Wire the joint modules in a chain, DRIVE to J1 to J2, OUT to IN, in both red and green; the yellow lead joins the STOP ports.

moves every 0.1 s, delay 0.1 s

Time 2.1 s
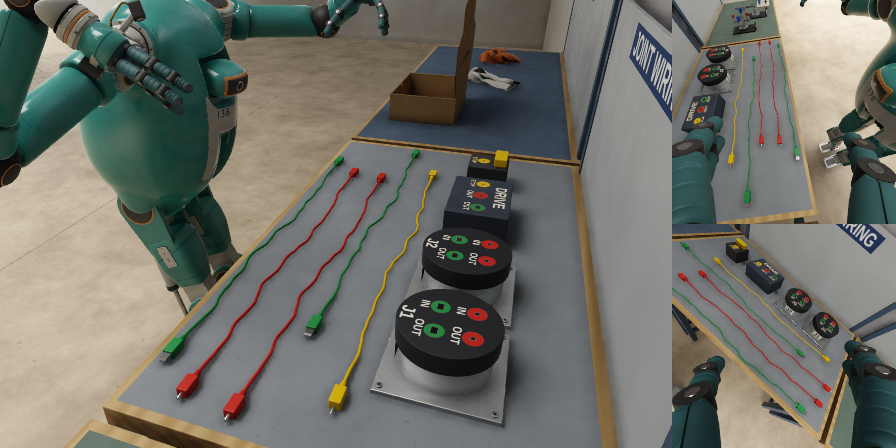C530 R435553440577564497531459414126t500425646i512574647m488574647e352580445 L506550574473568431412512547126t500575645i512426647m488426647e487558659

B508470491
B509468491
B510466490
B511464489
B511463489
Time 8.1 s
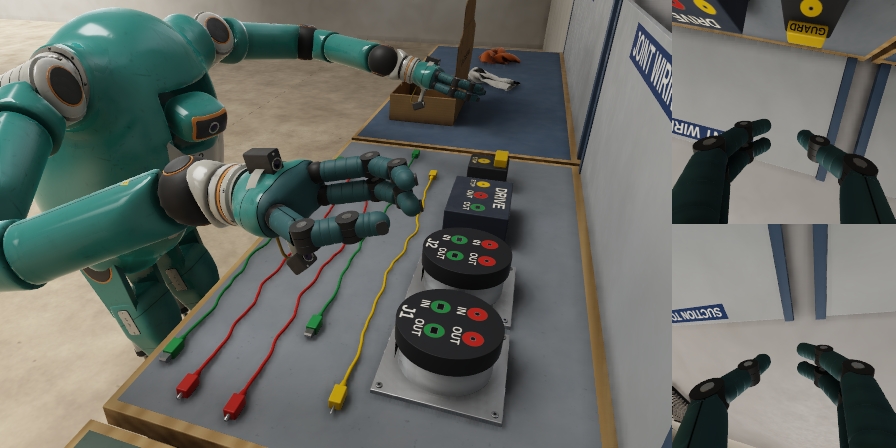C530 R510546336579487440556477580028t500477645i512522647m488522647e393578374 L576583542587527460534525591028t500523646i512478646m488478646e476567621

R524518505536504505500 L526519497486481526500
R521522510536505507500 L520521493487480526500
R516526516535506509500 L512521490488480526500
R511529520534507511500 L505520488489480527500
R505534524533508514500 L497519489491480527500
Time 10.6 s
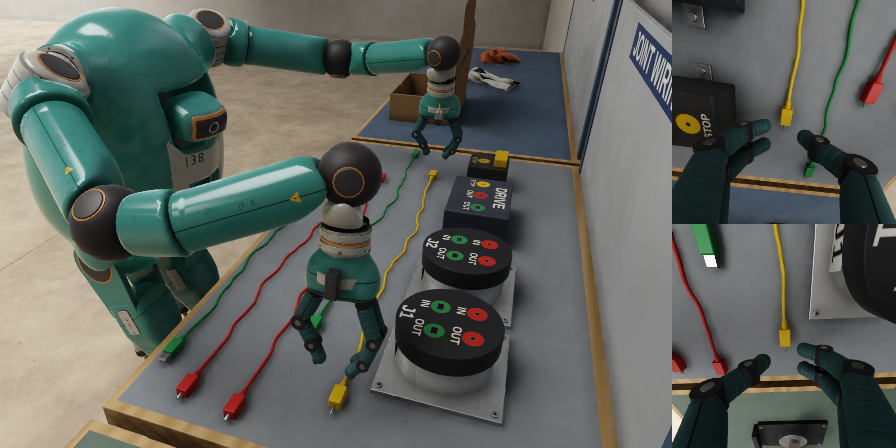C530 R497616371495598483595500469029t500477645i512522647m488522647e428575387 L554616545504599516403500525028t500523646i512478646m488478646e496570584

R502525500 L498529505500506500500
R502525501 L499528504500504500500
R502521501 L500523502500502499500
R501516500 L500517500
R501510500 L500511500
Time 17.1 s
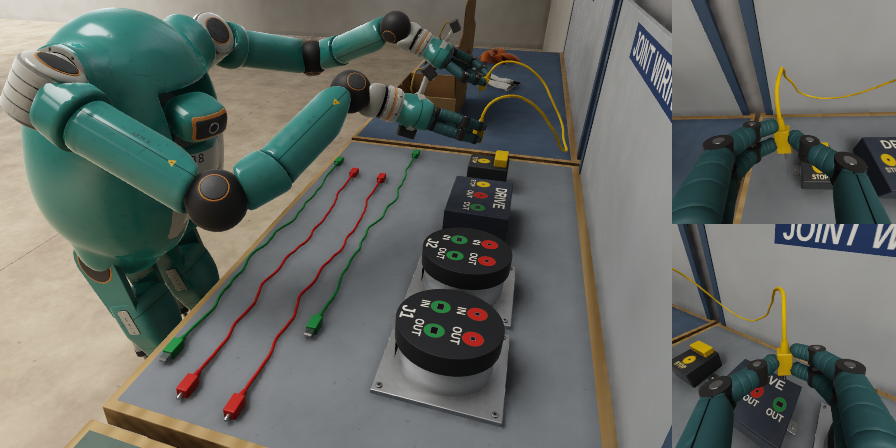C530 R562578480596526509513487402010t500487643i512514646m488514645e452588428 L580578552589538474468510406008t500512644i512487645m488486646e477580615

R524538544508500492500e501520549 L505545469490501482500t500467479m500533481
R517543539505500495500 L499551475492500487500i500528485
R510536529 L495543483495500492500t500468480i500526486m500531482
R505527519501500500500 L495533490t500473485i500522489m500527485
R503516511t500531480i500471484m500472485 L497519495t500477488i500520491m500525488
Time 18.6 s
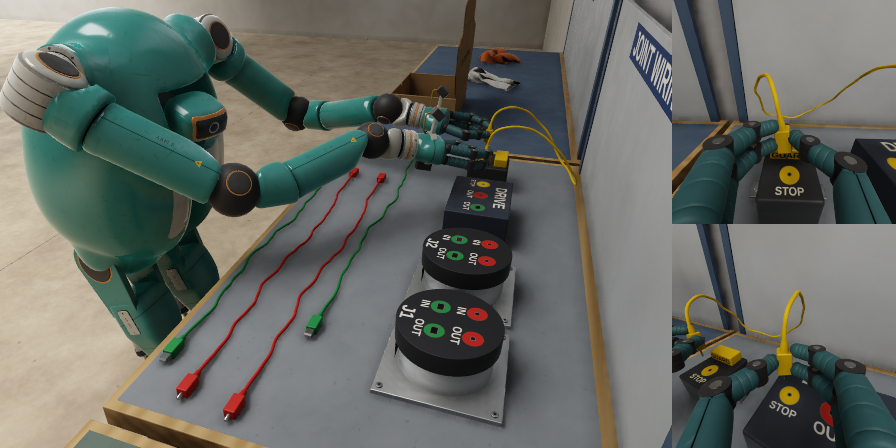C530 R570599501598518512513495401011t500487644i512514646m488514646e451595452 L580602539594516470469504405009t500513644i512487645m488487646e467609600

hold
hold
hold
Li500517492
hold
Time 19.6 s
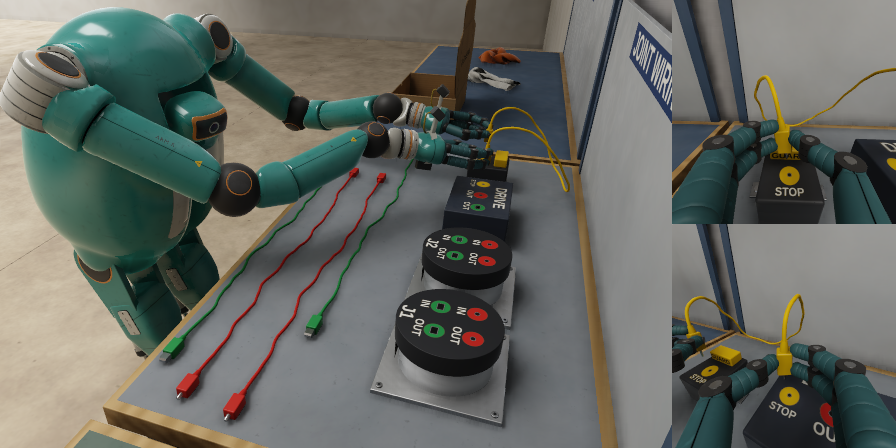C530 R570599500598518512513495401011t500487644i512514646m488514646e451595452 L580602539594516470469504405009t500513644i512487645m488487646e467609600

hold
hold
hold
hold
R499507498 L498506498503500498500
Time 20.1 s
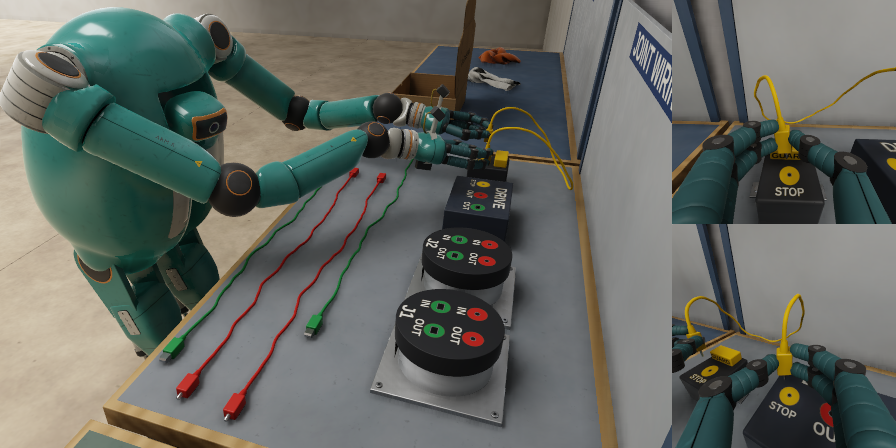C530 R570599500598518512513495401011t500487644i512514646m488514646e451595452 L580602539594516470469504405009t500513644i512487645m488487646e467609600

R498514496 L496513497506500496500
R498516496501500500500 L495517496507500496500
R499513497 L496515496507500496500e494509495
R501510498 L499512497505500497500e497505496
R503508499 L502509499
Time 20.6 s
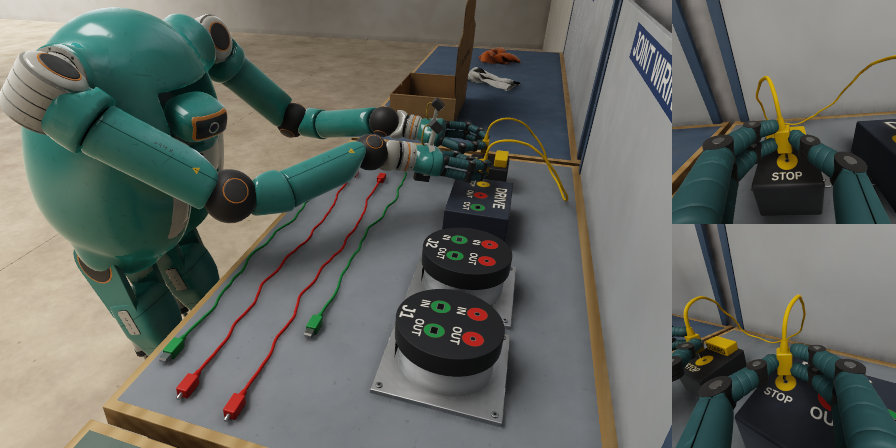C530 R570606499598518512513496401011t500487644i512514646m488514646e449599452 L578609537595513471469517406009t500513644i512487645m488487646e464613598

R503505500 L503506499
R502506500 L502507499
R500507500 L501507500
R500508500500500501500t500527485i500475487m500475488e497505505 L500509500501500501500t500477488i500518491m500525487
Rt500530482i500472485m500473486 Lt500474486i500521490m500527485
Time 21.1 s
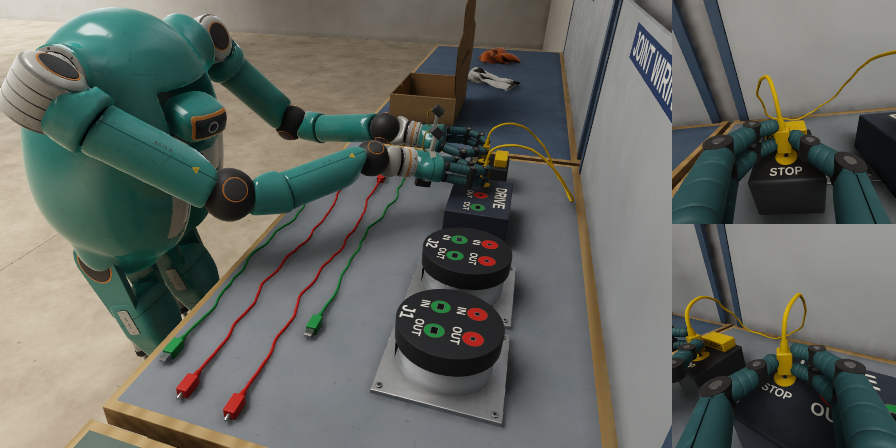C530 R570609499598518512513496401011t500487644i512514646m488514646e449599454 L579611537595512471469518406009t500513644i512487645m488487646e463614596

Rt500533478i500470483m500470484 L500505500t500471483i500524488m500530483
Lt500469481i500525487m500531482
hold
Rt500533479 Lt500476487i500519491m500524487
L500502500t500492497i500507498m500509497
R501503499 L500500500499500502500t500501500i500499500m500499500
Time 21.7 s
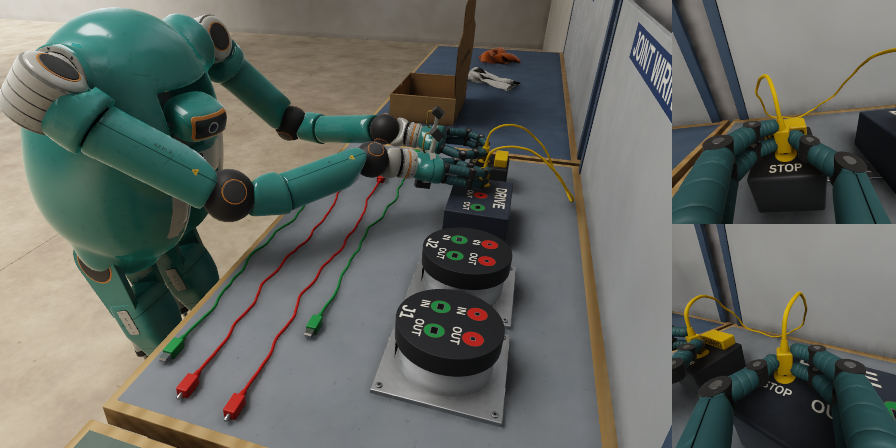C530 R570609499598518512513496401010t500487643i512514646m488514646e449600454 L579611537595512471469518407009t500512644i512487645m488487646e463614596

L501499500498500503500t500502500i500498500m500498500
L501500500497500504500t500503500i500497500m500497500
L502500500494500507500t500504500i500496500m500497500
L502500499491500510500
L502500499492500509500
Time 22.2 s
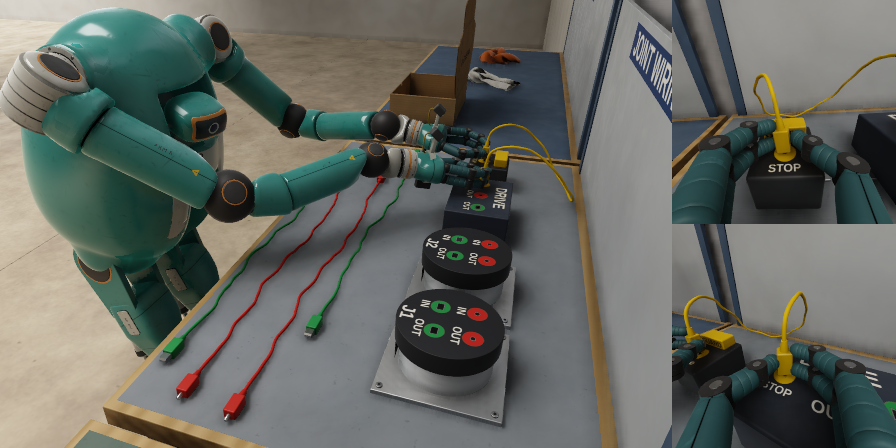C530 R570609499598518512513496401010t500487643i512514646m488514646e449600454 L579611537594519470468509406018t500517645i512482646m488482647e466612598

L502499500495500506500
hold
L501500500499500501500
Lt500502500m500499499
hold
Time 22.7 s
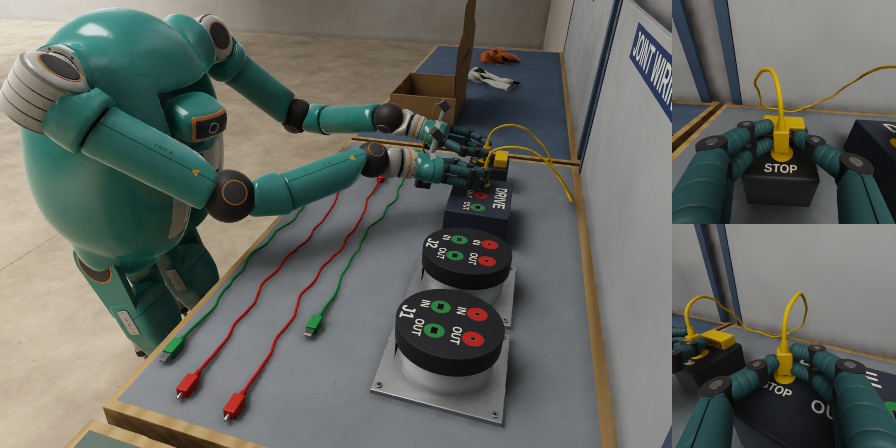C530 R570609499598518512513496401010t500487643i512514646m488514645e449600454 L580612537592524469468500405021t500519645i512481646m488481647e467610598

L500500500t500497501i500503501m500505500
Lt500497501i500504501m500504501
Lt500496500m500504500
Lt500495500i500506500m500499500
Lt500496499i500504499m500505499
Lt500482492i500515494m500517494
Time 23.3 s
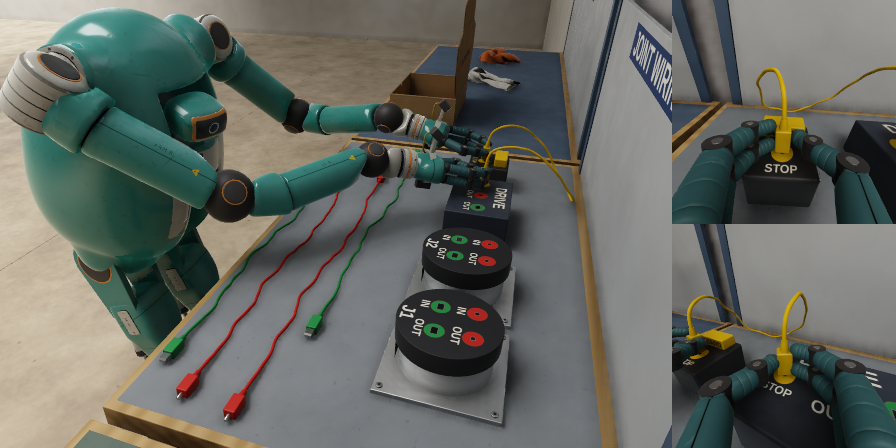C530 R570609499598518512513496401010t500487643i512514646m488514645e449600454 L579611537592524469468500405015t500515646i512484647m488483647e467610599

Lt500469481i500526487m500528487
Lt500466477i500529484m500530484
Lt500467478i500528485m500529485
Lt500468480
Lt500468479i500530485m500531484
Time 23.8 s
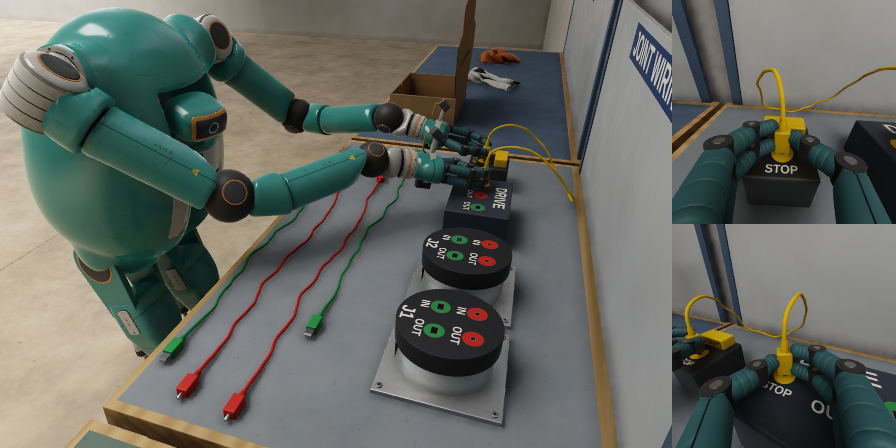C530 R570609499598518512513496401010t500487643i512514646m488514645e449600454 L580611537592524469468500405010t500512644i512486646m488485647e467610598

Lt500467478i500530484m500532483
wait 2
R501507500500500502500 L500506500500500499500
R501511500500500503500 L500511500
R501515499500500504500 L500515500500500501500
R502517499500501504500 L501518500500500503500
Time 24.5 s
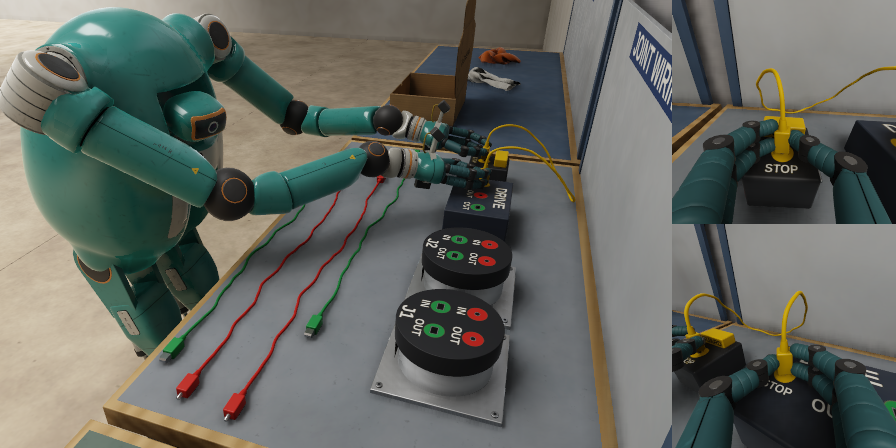C530 R570611499597520512513496401010t500487643i512514646m488514646e449599455 L579612537593522469468501405010t500512644i512486646m488485647e466611597

R503515500500501504500t500532480i500469483m500469483 L502518500501500504500
R503516500t500533477i500470484m500470484 L502517500e502499501
L502517500500499504500
R503515499 L502516500t500466477
R502510499500500501500 L501511501499500501500
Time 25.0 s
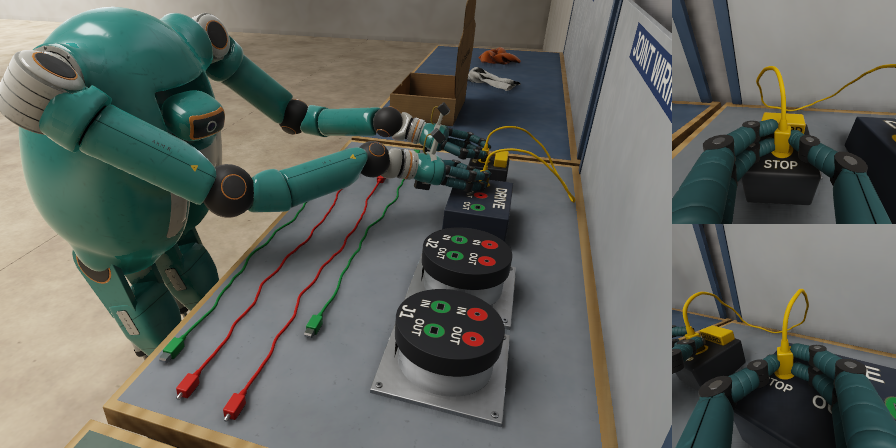C530 R570611499597521512513496401010t500488643i512515646m488514646e449598456 L579613537593522469468501405010t500512644i512486646m488485647e466611597

R501505499500500498500 L501506501499500499500
R501501499500500497500 L500502501499499499500
R501499499 L500500501499499500500
R501501499 L501502501
R501503500 L501504501499500501500
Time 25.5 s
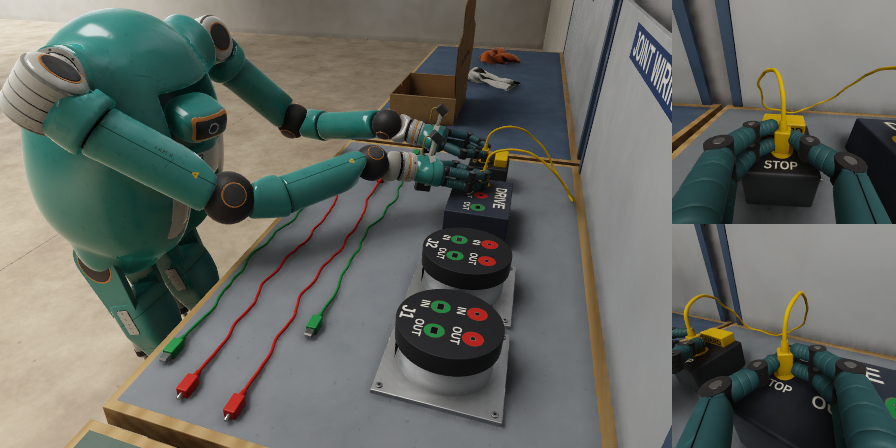C530 R570611499598518512513496401010t500488643i512515646m488514646e448601455 L579613537593519469469501405010t500512644i512486646m488485647e465613597

R501503500500500501500
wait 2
Rt500526485i500477489m500477489 Lt500473484i500523489m500525488
Rt500509496i500492497m500492497 Lt500490496i500508497m500509497
R501504500t500499500i500501500m500501500 Lt500501500i500499500m500499500
Rt500498500i500502500m500502500 Lt500502500i500498500m500498500
Rt500497500i500503500m500503500 L501505500500500501500t500503500i500497500m500497500
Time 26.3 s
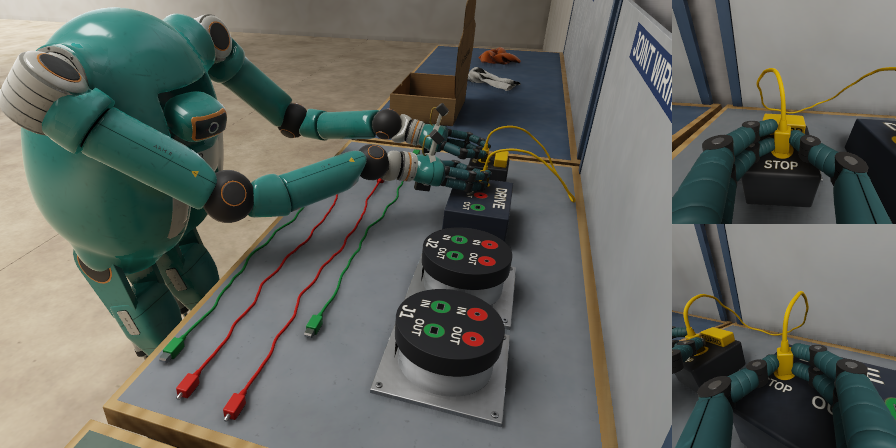C530 R570611499598518512513496401014t500486643i512517646m488516646e448600455 L579613537593519469468500405013t500514644i512484647m488483647e465613597

Rt500497500i500503500m500503500 Lt500503500i500497500m500496500
Rt500497500 Lt500507501i500494500m500494500
Rt500499500m500503500 Li500496500m500494500
Rm500503500 Lt500505501m500494500
hold
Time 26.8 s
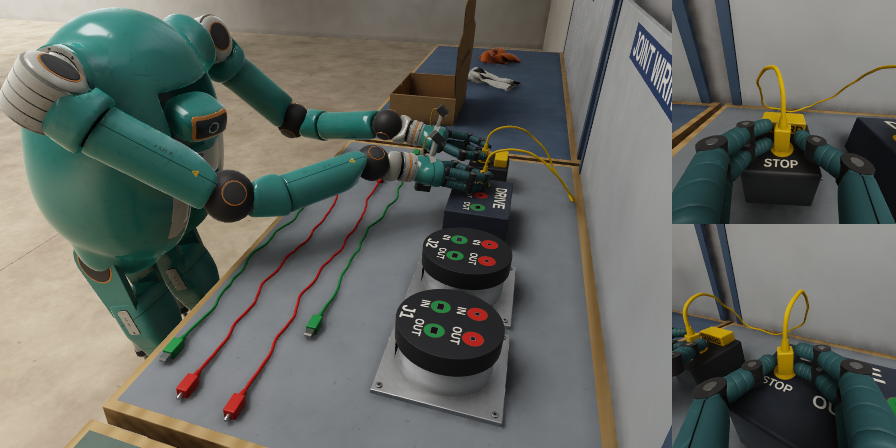C530 R571611499597519512513496401020t500482643i512520646m488518645e448600455 L579613537593520469468500405025t500521645i512478647m488479647e465613597

Rm500503501 Lt500502500m500496500
Rm500503501
R500501499m500503501 L500501501t500501500
Lm500498500
hold
R500502500 L500502500m500499500
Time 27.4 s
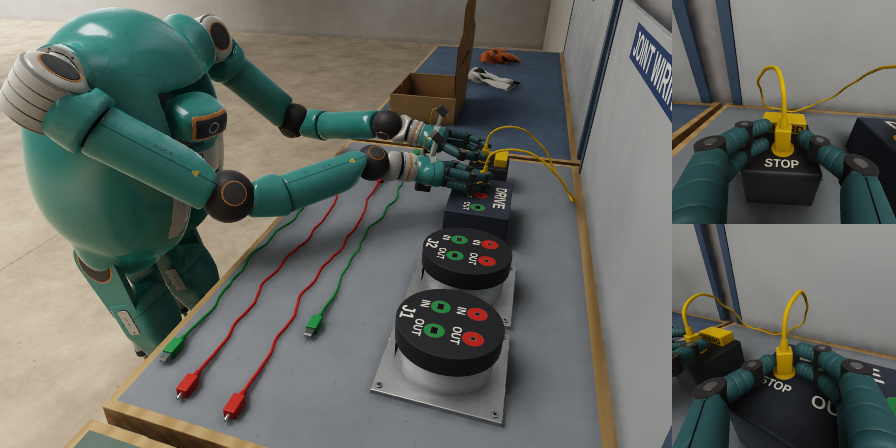C530 R571611499597519512513496401021t500483643i512520646m488520646e448600455 L579614537593520469468500405029t500523645i512478647m488476647e465613597

Lm500500501
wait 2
R489499499 L494500502m500501500
R476496497500501501500e488517481 L487498505501500501500
R462491495500501506500e485519471 L478494508503500504500
R452487495500500511500t500499500i500501500e485515470 L472491510504501507500m500502500e495485530
R452488495499499517500t500497501e492505474 L472491510506504510500m500501500
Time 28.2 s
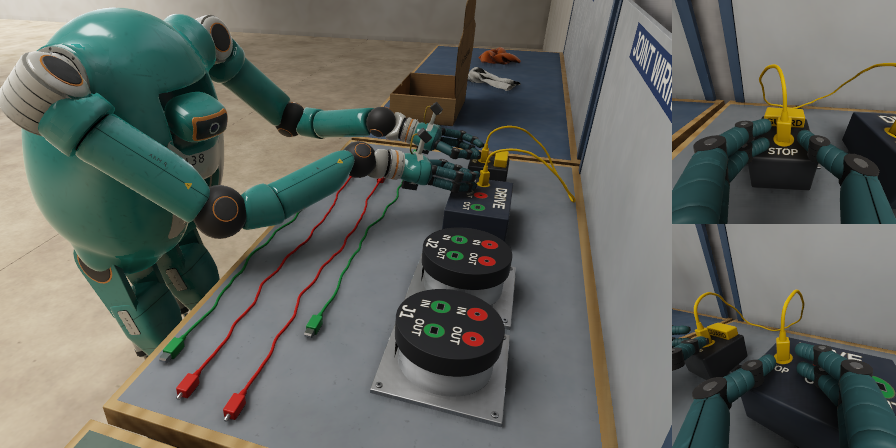C530 R559608497596524511512497401021t500483643i512520646m488521646e442608444 L572612539592524470468501405029t500523645i512478647m488477647e461610605

R458490494499499523500t500496502i500502500e502493482 L476492509508507513500
R465491492498500526500t500496502e510485489 L480495507509509515500
R470492490498500526500t500497501e514482494 L484494506509510515500
R474494486498499526500m500501500e516480496 L486495505509510514500
R477494483498499527500t500498500 L487495504509511513500
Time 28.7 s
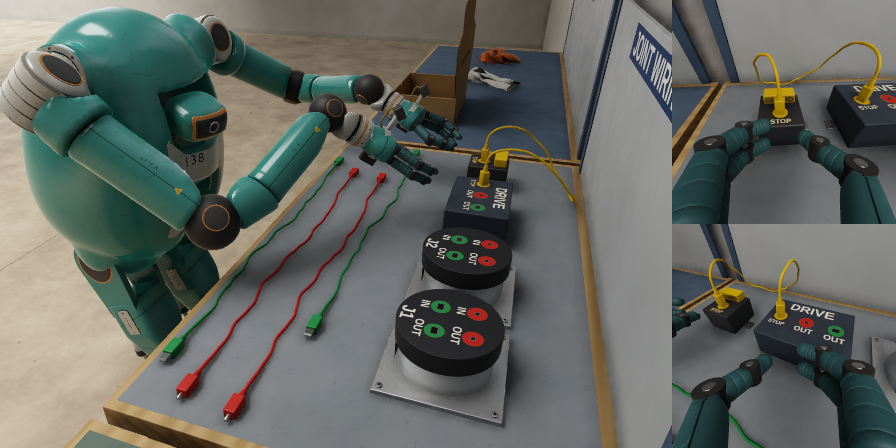C530 R538604492578562511514499401027t500478645i512522646m488521646e446601438 L560609544578551464455506411028t500523645i512478647m488478647e466588621

R479495480498500527500 L488495503509512512500
R481496478498500526500 L488495503509513511500
R484498476498499526500 L488496503509513511500
R486499474498499526500e515472494 L489496502509513510500
R487500473497499526500e514466488 L489497501510513510500
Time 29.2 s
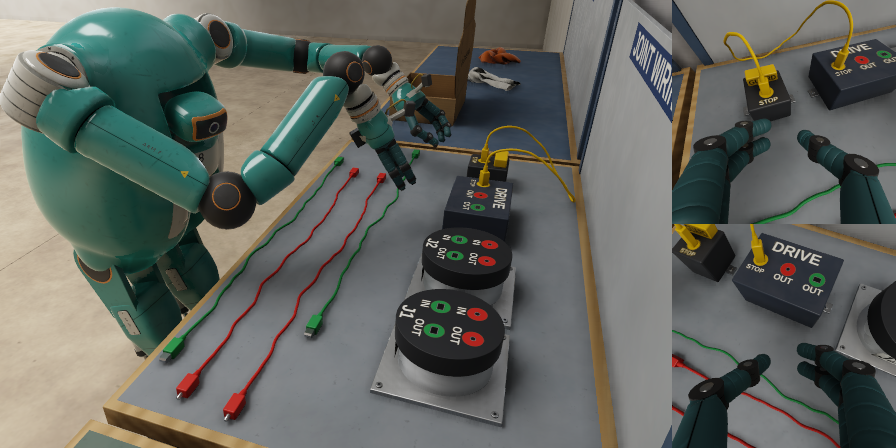C530 R526603481540591509516503401029t500477645i512522646m488522646e454589437 L553607546556572459434509425028t500523645i512478647m488478647e471572624

R487500472497499526500e513463486 L488498500510513510500
R486500470498499526500e510464485 L487497500511513509500
R483502466498499525500e507464481 L487498500511513508500
R479501457498499521500e500467469 L488498499511513508500
R474500449499499517500e491473458 L488498498512513507500
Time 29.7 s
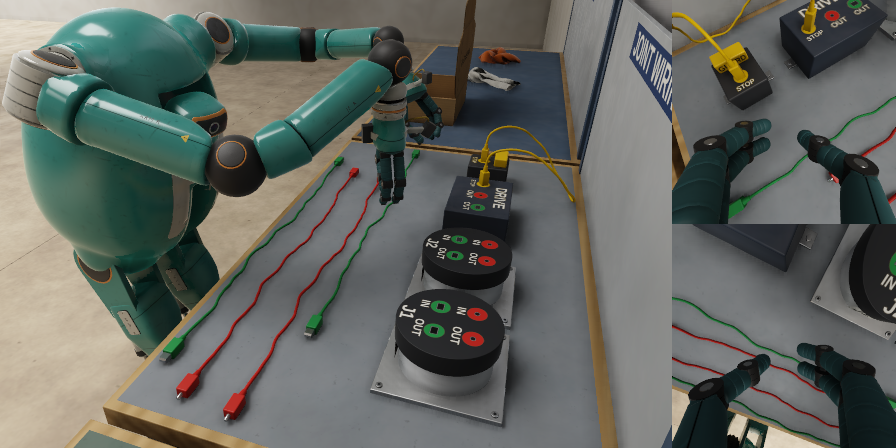C530 R517603464495600504516505401029t500476645i512522646m488522646e458570426 L545606546533587464417509445028t500523645i512478647m488478647e477566620

R470502445500496511500e482480448 L487499496512513507500
R468502445500491504500e473480443 L487498496512513507500
R468503445500485501500e467476445 L488499495513513506500
R468502446500480501500e465470451 L488499495513513505500
R469502448500477501500e465467458 L488501494513513505500
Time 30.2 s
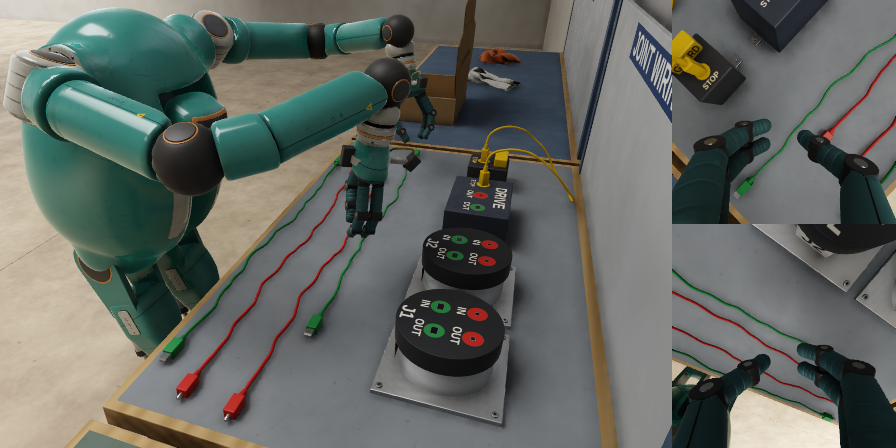C530 R501604434483598500532506405029t500476645i512522646m488522646e444557397 L538605545515597479405508469028t500523645i512478647m488478647e484563612

R470502449500475501500e464473465 L488501493513513504500
R471501450499475500500e463484470 L488500492513514503500
R471502450499475500500e461492473 L487501491512514503500
R471503450499475500500 L486504491512515502500
R472501451499474499500 L486504491511515501500e509493485
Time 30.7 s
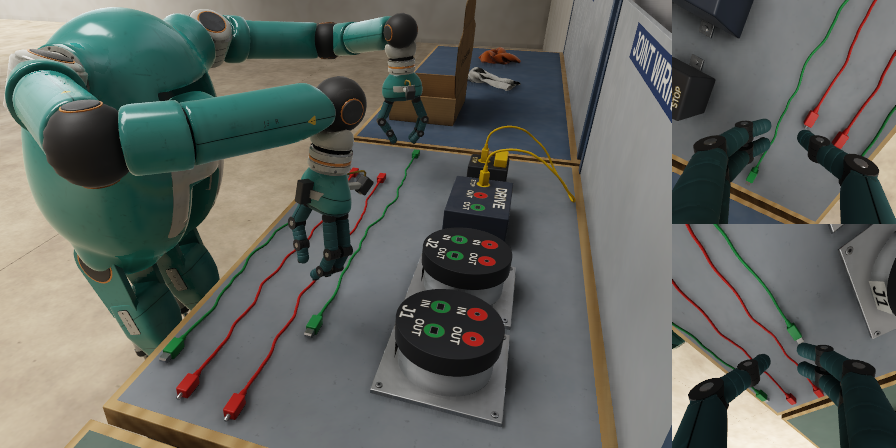C530 R485605406485598491571504429029t500476645i512522646m488522646e423548380 L532605541505600500400505496028t500523645i512478647m488478647e490561602

R471506450499475499500 L485507490510516501500e509491486
R470511449500477499500 L484510490510516501500e508489487
R471518451500481499500 L484516490508515501500e506495489
R473523454500485499500 L485520491505512501500
R479522464500491500500 L489521493502508501500
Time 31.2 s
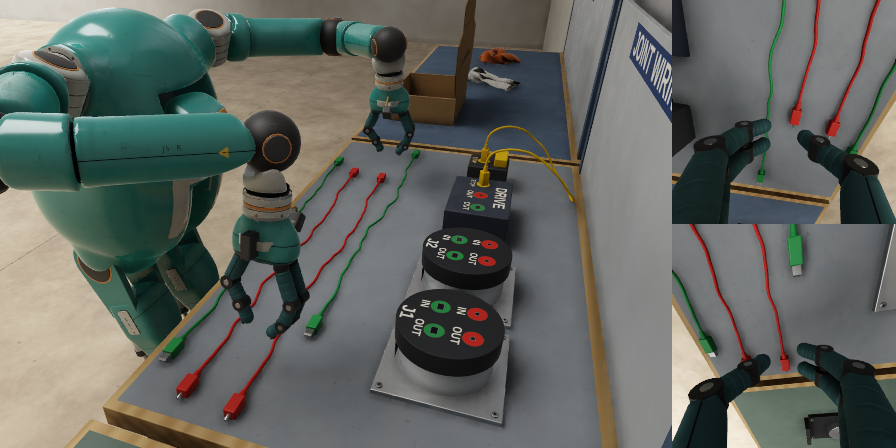C530 R470611378494599484593500463029t500476645i512522646m488522646e399546371 L523611537506599516403502526028t500523645i512478647m488478647e494559596

R486516474500496500500 L494516496501505501500
R492510484 L497511498
R494507490 L498508499
R497504495
hold
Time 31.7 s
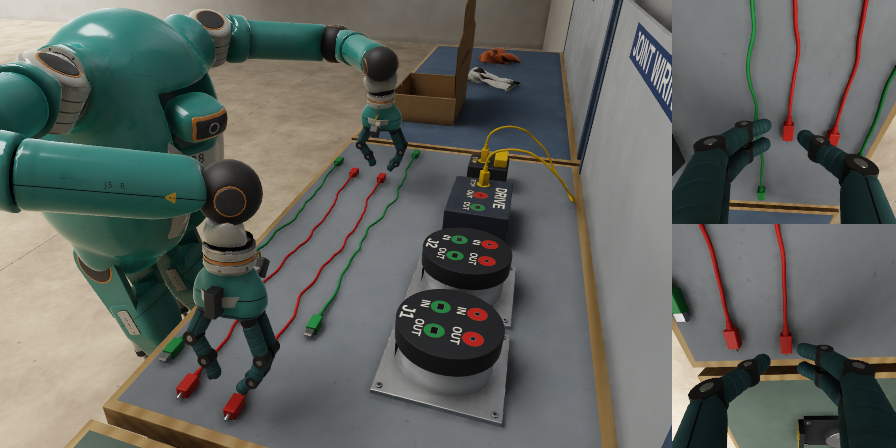C530 R464618367495599484595500469029t500476645i512522646m488522646e394546370 L520618535505598517405500532028t500523645i512478647m488478647e494562596

hold
R501505501 L501505506
R501511501 L501510513
R502517500 L501515517500501500500
R502518500499501500500 L501517516
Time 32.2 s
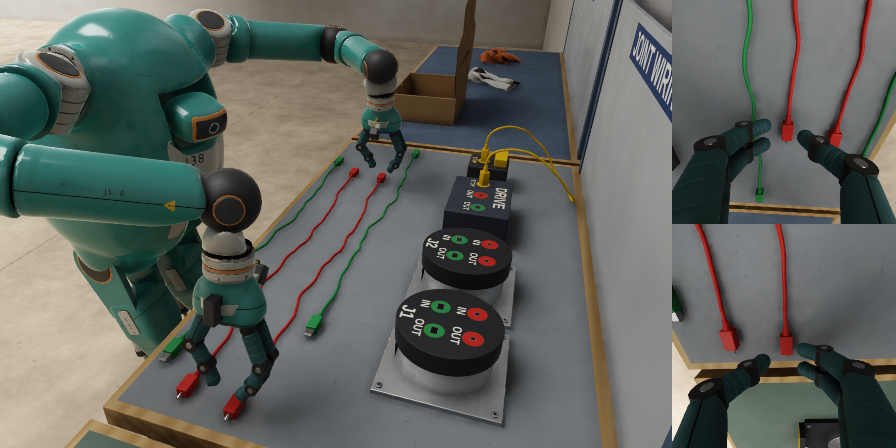C530 R465621367495599484595500469029t500476645i512522646m488522646e395548370 L521621538505598517405500532028t500523645i512478647m488478647e492563599

R501516500 L500519510
R501513500 L500518504
R501509500 L500514501
R501506500500501500500 L501508500
R500504500i500501501 L500504500
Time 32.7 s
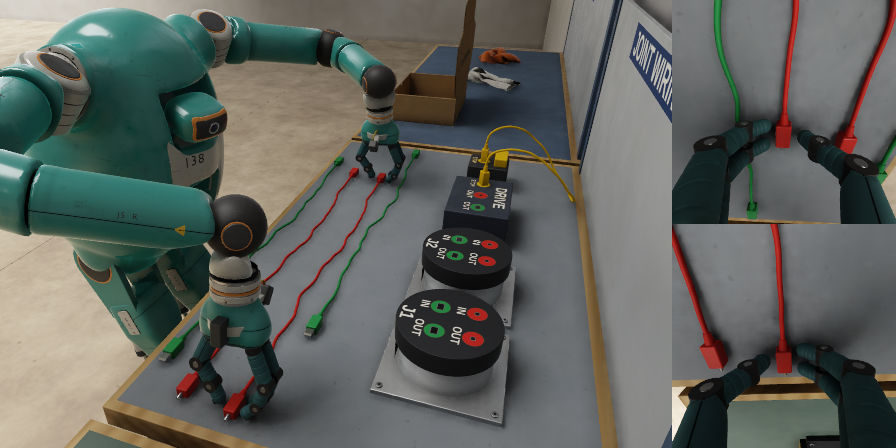C530 R465628367495598483595500468028t500476645i512521646m488522646e396551371 L521629542506598516405500532028t500523645i512479646m488478647e491566601

L499503500500500500500
Ri500502502
Ri500503502 Li500498501
Rt500503500i500499501m500496500 Lt500496500i500503501m500505500
R500502501t500511500i500491501m500489500 L499501500t500489500i500510501m500511500
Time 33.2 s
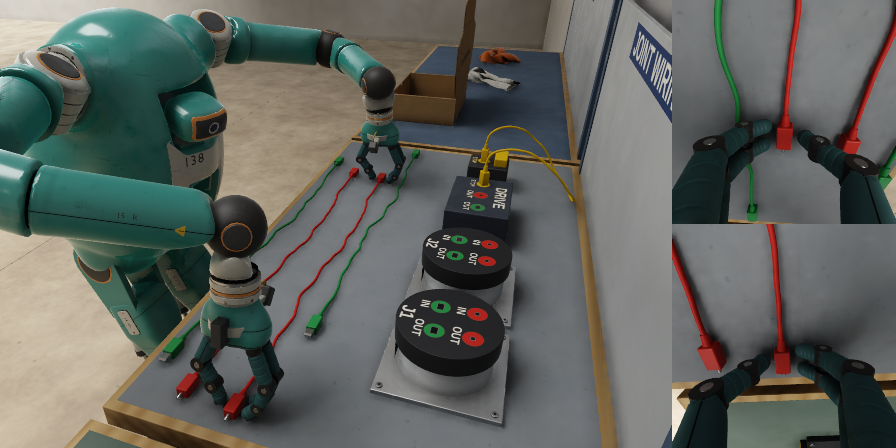C530 R466628367495598483594499467027t500477645i512520645m488522646e396551371 L521629542507599516405501532027t500523645i512479646m488478647e490566602

R500500502t500509497i500495499m500493498 L499501499500501501500t500485495i500511497m500512496
Rt500522490i500482494m500483493 Lt500471485i500525490m500524490
R499500501500499501500t500533479i500472486m500473486 Lt500464475i500531484m500531483
Rt500533480i500472487m500472487 L499500501t500466477
Rt500527485i500477490m500477490 Lt500467478
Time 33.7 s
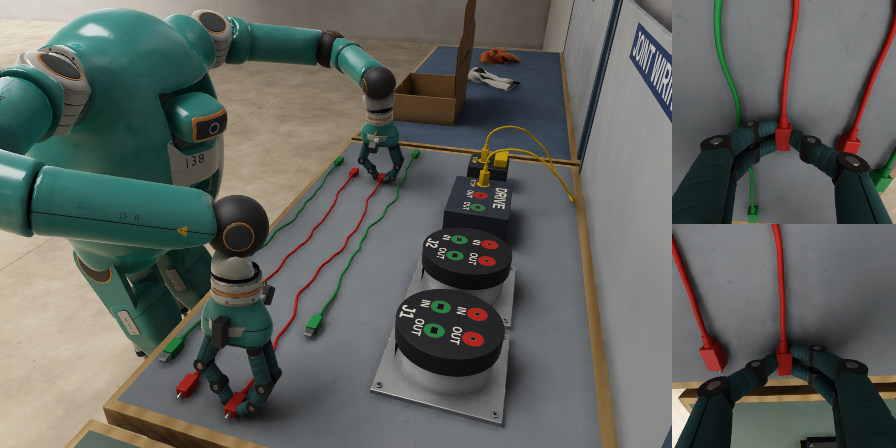C530 R465628367494598483595500468010t500487643i512514645m488514645e397551371 L521629542506599516406501533010t500513643i512485645m488486646e490566602

Rt500523488i500480491m500480491 Lt500471483i500526488m500526487
Lt500476487i500521491m500522490
Ri500479491 Lt500477488
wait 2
R502488502500501500500 L500489497500499500500
R504474504500503500500 L500475495500497500500
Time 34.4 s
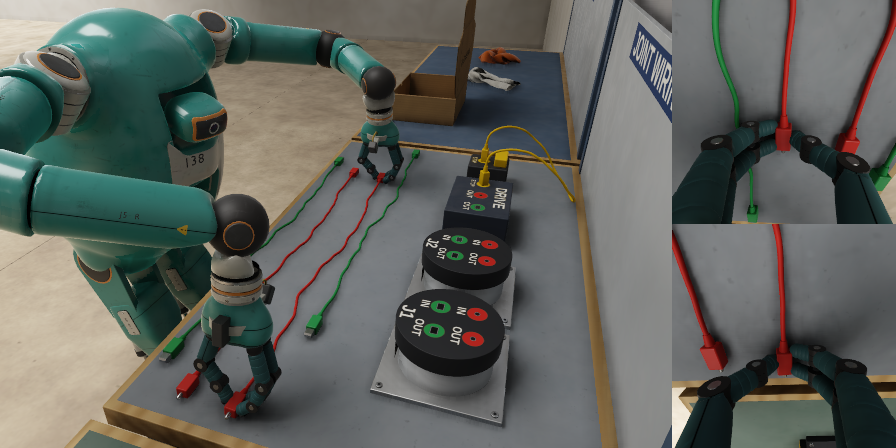C530 R466627367494598483595500468011t500486643i512514645m488514645e397551371 L521629542506599516406500533011t500513643i512485645m488486646e491565601

R508458505501510500500 L502459492499491499500
R512450506502518500500 L504451490498484498500
R516452506504522499500 L507453488496478498500e506479491
R517462505506524497500 L509462488494476498500
R519469504507525495500 L510468490492476497500
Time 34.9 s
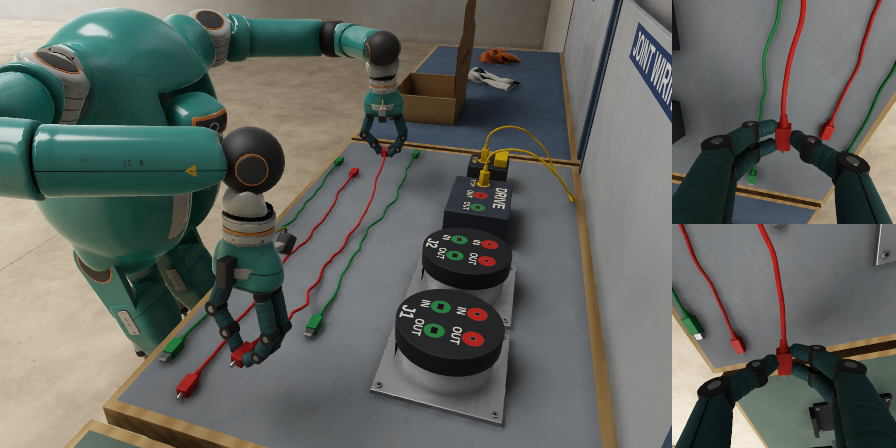C530 R471604371492599490582501443011t500486643i512514645m488514645e402545372 L523607537505599513400505507011t500513643i512485645m488486646e493556598

R519473503507524494500 L511472490490477496500
R520476503508523491500 L513474490489478495500
R521479503508522489500 L513475489488478495500
R521482503508522487500 L514477489488479494500
R522484503507521486500 L515479488487480492500
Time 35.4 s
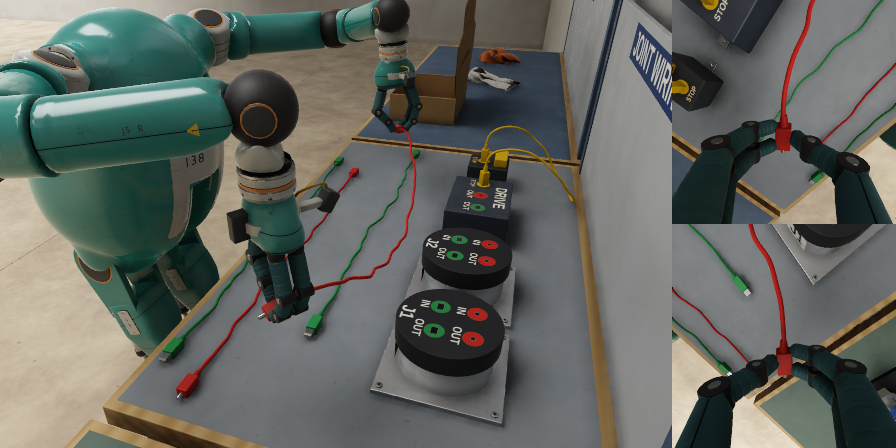C530 R483590373507600507551502414011t500486643i512514645m488514645e404543373 L530592531512599497408510463011t500513643i512485646m488486646e493552598

R522485502506521485500 L515481488487481490500
R522486504505520484500 L516482488487481489500
R522487504503520484500e488495498 L517483488488481489500
R522488503502521484500e489495498 L517484487489481488500
R523488504501521483500e490495499 L517485485489481487500
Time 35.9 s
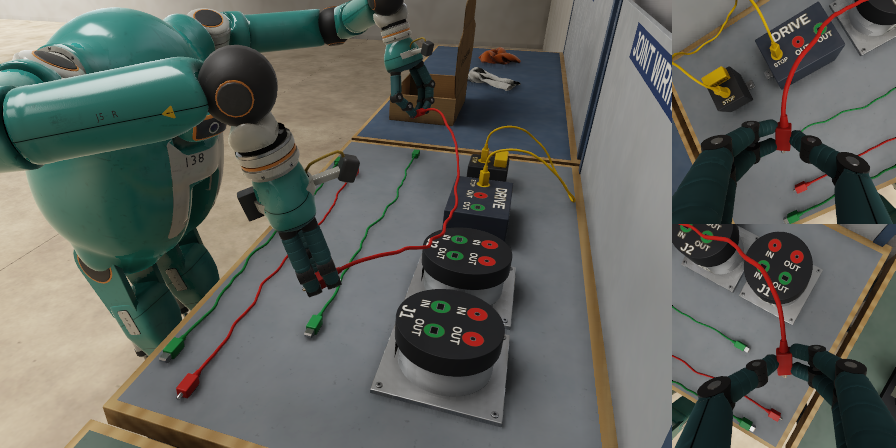C530 R497581375540591506511502401011t500486643i512514645m488514645e399541372 L541581523538591483432515428011t500513643i512485646m488486646e493552599

R524488504499520483500e493498499 L517486484489481486500
R527486505498519481500t500523489i500479490m500479491 L519485482489483485500
R529491506497518481500 L521491478489485484500
R533489507495515479500 L524490474489488481500
R536492508493512477500 L525496471489491479500t500475486i500522490m500523489e505513482
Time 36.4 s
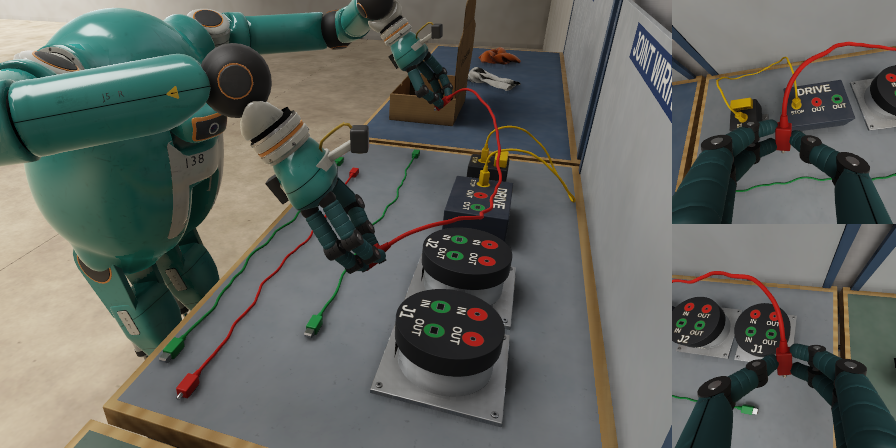C530 R510575377565575487480501402011t500486644i512514645m488514645e400542372 L551574513565574482459514410011t500513643i512485646m488486646e496555591

R539498509492509476500t500527485i500476488m500477488 L525504470488495478500t500472483i500525488m500526487e503519484
R543502511492505475500t500530482i500473486m500474486 L524509468488498477500t500468480i500528486m500529485
R547512514491502475500t500533479i500470484m500471484 L522522466488500477500t500467479i500529485m500530484e498545482
R548522517490500476500e532570516 L519533465488502478500e491566477
R539537519491500480500i500471484e526591526 L510547471490502481500e478582477
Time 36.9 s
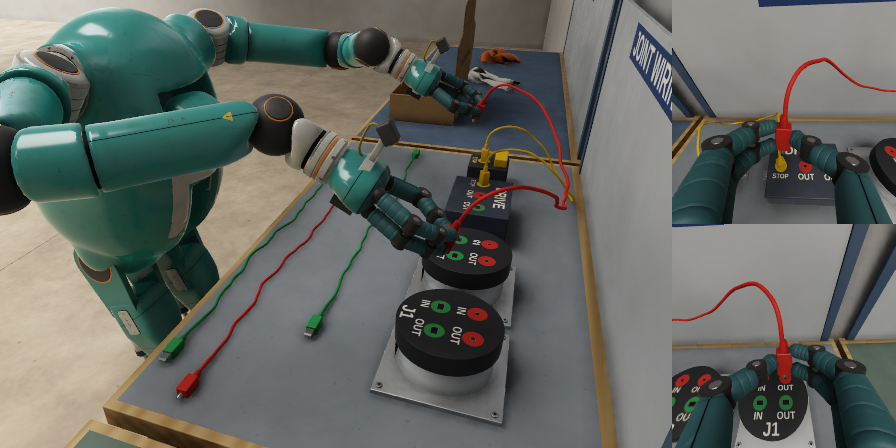C530 R534576383588537471470499405010t500486644i512514645m488514645e414562376 L564579495589537473469507405010t500513643i512486645m488486645e496575581

R525549516494501485500e515593534 L503555480492500485500e467584477
R512542512496501491500e504572533 L497546489495500490500e467564482
R503535507e499551527 L496535494498500495500e474542488
R500521504t500531481i500472485m500473486e497531519 L497520497499500497500t500469481i500527486m500528485e483523492
R500514502499500499500t500526486i500476488m500477489 L498514498t500474485i500523489m500524488e489514495
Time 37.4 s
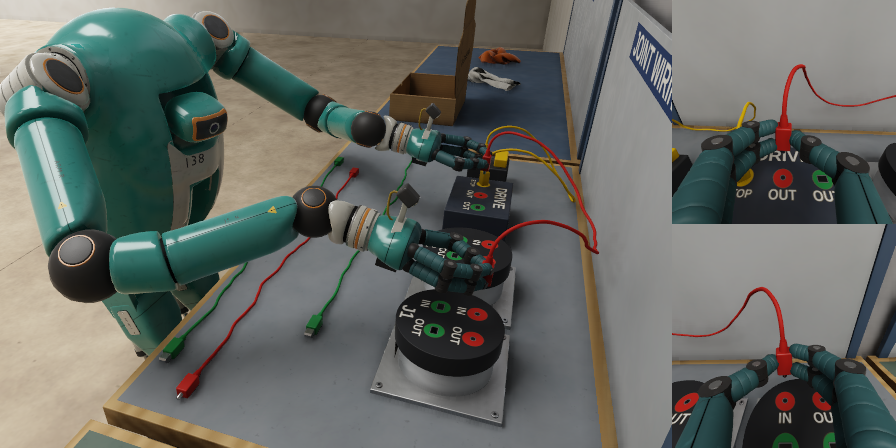C530 R543597390593519469469497405010t500486643i512514645m488514645e417596391 L565600487594516469468503405010t500513643i512486645m488486645e482604572

R500505501499500499500t500523488i500479490m500480490 L500505500t500477488i500521491m500522490
hold
R500501500m500480491
hold
hold
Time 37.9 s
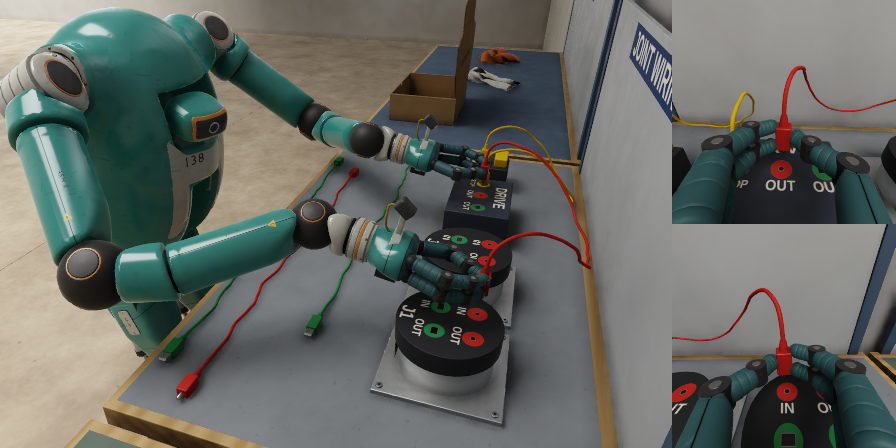C530 R543599391593518469469497405011t500486644i512514645m488514645e416598392 L565602487594516469468503405011t500514643i512486646m488486646e481605572

hold
hold
hold
hold
hold
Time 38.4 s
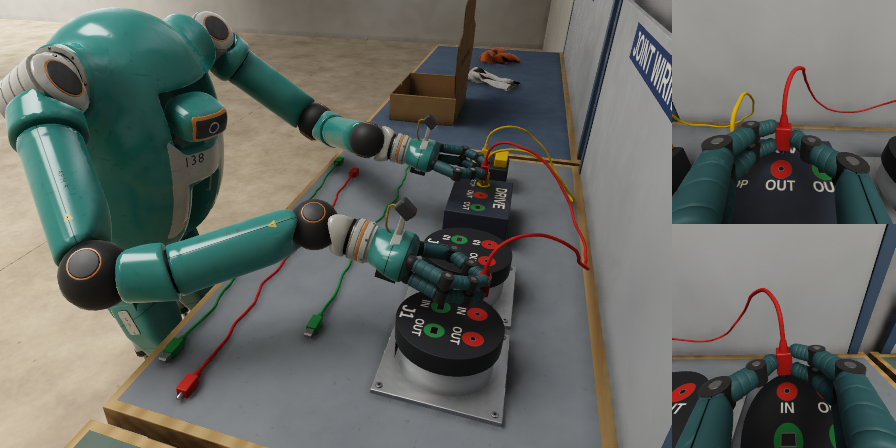C530 R543599391593518469469497405011t500486644i512514645m488514645e416598392 L565602487594516469468503405011t500514643i512486646m488486646e481605572

hold
hold
R498506500501500500500e497510506 L498507501e492509497
R496512499502500500500e494517511 L497514502e485517496
R497514499503500499500e495515509 L497516502499500501500e485517496
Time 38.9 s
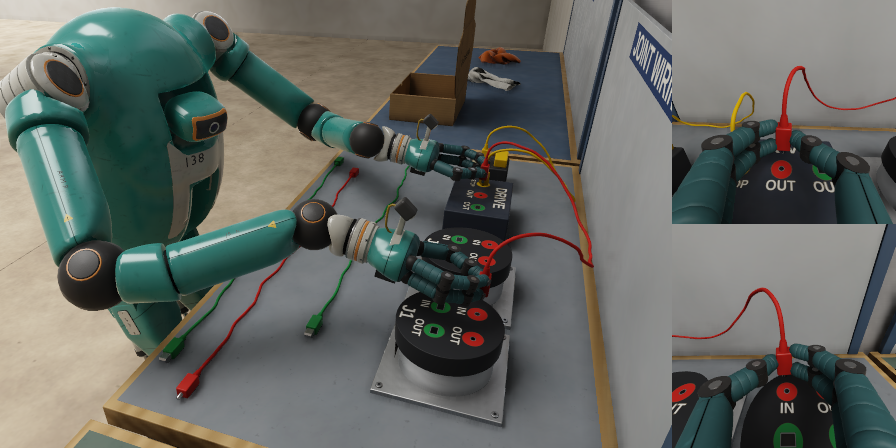C530 R543601391593519469469498405011t500486644i512514645m488514645e415601394 L565604487594516469468503405011t500514643i512486646m488486646e478609571

R499509499 L500512502e489512496
R501508499 L502509501e492508495
R502506499 L503506500e494506495
R502505500 L501506499e494506494
R501507500500500501500 L501507500e494506495
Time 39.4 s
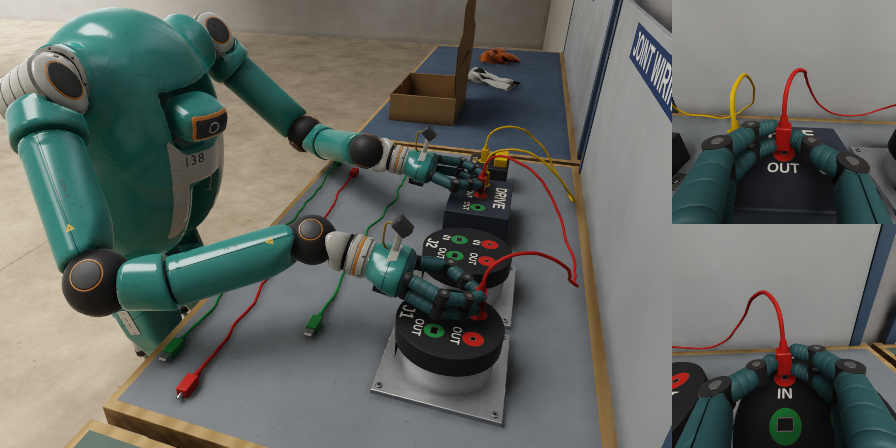C530 R543605390593518469469500405011t500486644i512514645m488514645e415604396 L565609487594516469468502405011t500514643i512486646m488486646e474613568

R500508500501500502500 L500507500501500502500t500475487i500523489m500523489e494506495
R500509500501500503500t500526486i500476488m500477489 L500509500t500472484i500525487m500526487e495506495
Rt500530482i500473485m500474486 Lt500468480i500528485m500529484
Rt500533479i500470483m500471484 Lt500467479i500529484m500530483
hold
